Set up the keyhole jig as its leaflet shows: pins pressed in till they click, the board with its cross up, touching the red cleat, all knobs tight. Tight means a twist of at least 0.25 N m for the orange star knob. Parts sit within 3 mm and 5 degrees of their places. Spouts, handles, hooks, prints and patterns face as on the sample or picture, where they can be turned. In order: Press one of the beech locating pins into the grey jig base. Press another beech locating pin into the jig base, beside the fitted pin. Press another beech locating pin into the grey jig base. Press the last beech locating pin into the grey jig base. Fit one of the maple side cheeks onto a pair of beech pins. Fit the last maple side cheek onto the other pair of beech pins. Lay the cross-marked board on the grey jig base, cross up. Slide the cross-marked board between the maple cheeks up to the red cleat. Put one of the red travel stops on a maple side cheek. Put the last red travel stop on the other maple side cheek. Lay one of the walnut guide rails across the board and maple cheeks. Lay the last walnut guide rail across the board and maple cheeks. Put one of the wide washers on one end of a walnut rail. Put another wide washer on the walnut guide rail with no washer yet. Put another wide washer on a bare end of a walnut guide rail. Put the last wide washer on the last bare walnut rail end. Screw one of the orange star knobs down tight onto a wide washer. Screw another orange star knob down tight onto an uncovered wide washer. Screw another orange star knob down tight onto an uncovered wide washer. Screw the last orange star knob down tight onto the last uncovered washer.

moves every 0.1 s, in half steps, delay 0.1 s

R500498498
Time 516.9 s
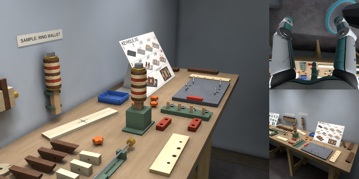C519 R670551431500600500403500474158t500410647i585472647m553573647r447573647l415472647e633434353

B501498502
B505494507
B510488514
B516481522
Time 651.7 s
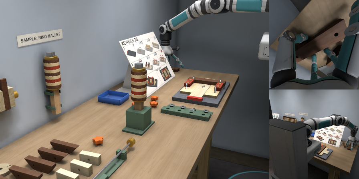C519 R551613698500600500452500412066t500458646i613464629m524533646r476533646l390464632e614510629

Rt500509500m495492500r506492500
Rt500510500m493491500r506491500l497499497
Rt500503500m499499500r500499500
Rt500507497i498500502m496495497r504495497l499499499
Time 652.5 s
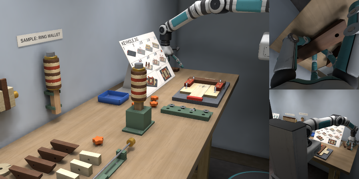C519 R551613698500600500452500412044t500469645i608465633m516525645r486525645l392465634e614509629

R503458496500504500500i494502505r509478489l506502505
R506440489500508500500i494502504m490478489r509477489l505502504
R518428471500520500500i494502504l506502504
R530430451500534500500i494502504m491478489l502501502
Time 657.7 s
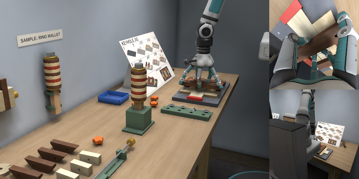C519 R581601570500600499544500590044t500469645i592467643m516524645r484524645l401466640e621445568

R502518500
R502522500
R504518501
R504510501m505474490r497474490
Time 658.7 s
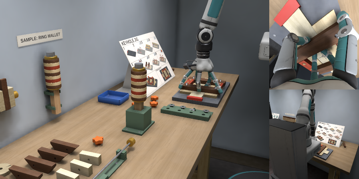C519 R581606570500600500544500590047t500467646i592467643m516526645r484526646l401465640e617448568

Rt500500499m502500500r499500500
R504498503t500499500r498500500
Rt500495500i501500500m505503500r496503500l499500500
R502496500t500491501i506500497m508506500r492507500l494500496
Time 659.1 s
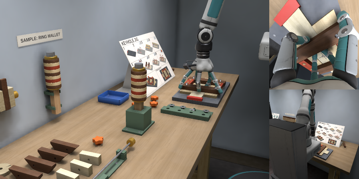C519 R581606570500600499544500590051t500465645i593466643m518528646r482527646l401465640e617448568

R502488500t500493501i513499493m508507501l487498489
R502476500t500497501i516498489m504504501r496504501l490499492
R504462501i513497490l495499496
R504450501i508498493
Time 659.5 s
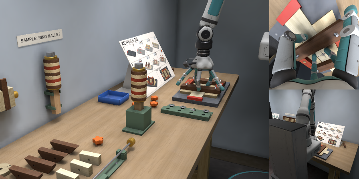C519 R581601570500600499544500590067t500459647i608465633m525533646r476533647l394465635e621445568

R502452500i505499496l496499497
R502464502l496499496
R502480500l496499496
hold
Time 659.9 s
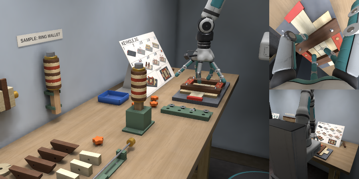C519 R581594570500600499544500590067t500459647i613463629m525533647r476533647l390464631e627441567

R502498500
hold
hold
B499504500
B498512500
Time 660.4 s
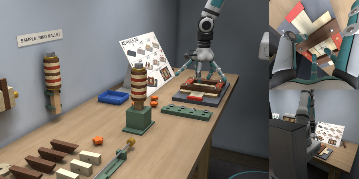C519 R581594570500600499544500590067t500459647i613463629m525533647r476533647l388464629e627441567

B497521500
B495529500
B494536500
B493543500
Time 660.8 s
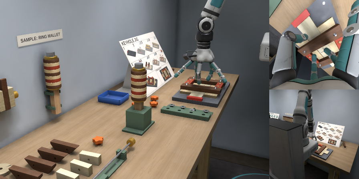C519 R578594561500600499544500590067t500459647i613464629m525533647r476533647l388464629e624441555

B492548500
B491552500
B491554500
B491556500
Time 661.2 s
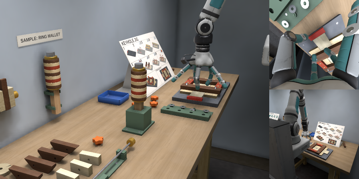C519 R572594540500600499544500590067t500459647i613464629m525533647r476533647l388464629e617441534

B491557500
B491556500
B491554500
B491550500
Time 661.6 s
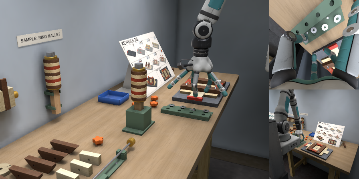C519 R565594520500600500544500590067t500459647i613464629m525533647r476533647l388464629e612441517

B492545500
B494539500
B495533500
B496526500
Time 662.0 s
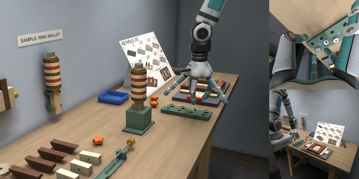C519 R559594499500600500544500590067t500459647i613464629m525533647r476533647l388464629e605441494

B497517500
B498509500
hold
hold
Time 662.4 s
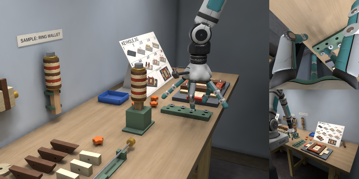C519 R557594492500600500544500590067t500459647i613464629m525533647r476533647l388464629e604441489

hold
hold
hold
Rt500505501i495502504m499499501r501499501l504502504
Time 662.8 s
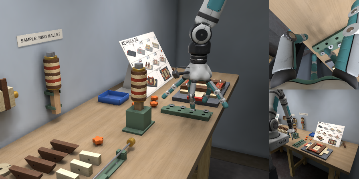C519 R557594493500600499544500590067t500459647i613464629m525533647r476533647l388464629e604441489

Rt500522502i477509517m496496504r505495503l520508516
Rt500542497i443522527m495494508r505497508l557523527
Rt500555485i432526522m491489507r509491507l569528523
Rt500542484i440522511m492490504r508491504l560525511
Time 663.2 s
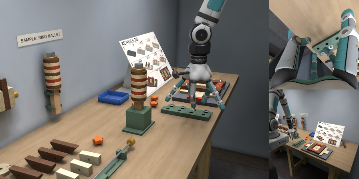C519 R557594493500600499544500590042t500490648i579477651m522531653r479532653l421477651e604441489

Ri464513501r507493501l536514501
Rt500507495r504496500
Rt500502498i491503498m498497499r503496499l512504497
Rt500496503i483504488m497495491r503494491l513502490
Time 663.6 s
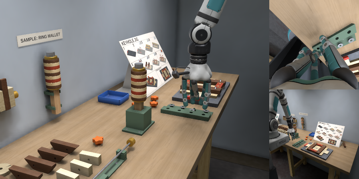C519 R557594492500600499544500590035t500522633i532494656m515522655r486524656l468496656e604441489

Rt500488508i490500473m497495475r501494474l510498474
Rt500484510i497497459m502502459r496501459l500494459
Rt500480512i509494465m504506466r495505466l496494466
Rt500483510l492496482
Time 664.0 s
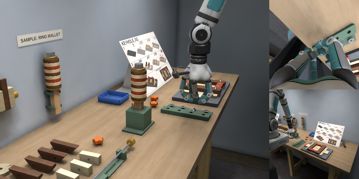C519 R557594492500600499544500590021t500513639i517495622m514515624r486516624l482495622e604441489

Rm502505492r498504494
Rt500498501i503499497m502503496r499503497l496499497
Rr499502496l498499496
R504498503500494500500i501500499
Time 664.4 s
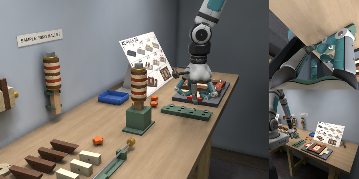C519 R557594492500600499544500590020t500500646i525492608m515522609r484521610l475492610e604441489

R503500507500482500500
R503502513500464500500
R504504519500444502500
R505504524500428502500
